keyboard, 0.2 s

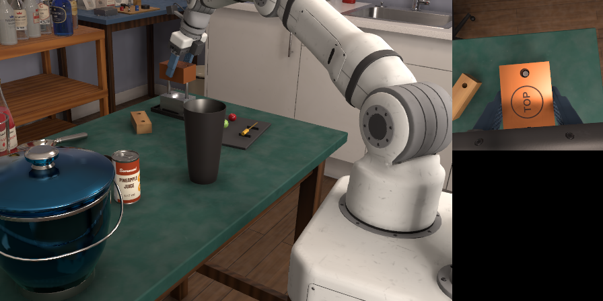R -124 401 1450, -31 93 21, 55 -1 84, 58. Base. Camera 530, 2 41 91, 100 -4 0

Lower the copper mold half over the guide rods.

> f21 w1 x14
